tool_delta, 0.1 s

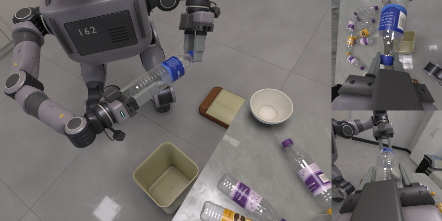R -111 528 411, 75 7 66, 61 -45 -65, 63. L 20 546 524, -15 74 -65, -61 44 65, 32. Camera 1346, -9 84 53, 99 11 0

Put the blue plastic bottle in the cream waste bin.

R500499500500500500495 L500500500500500501524
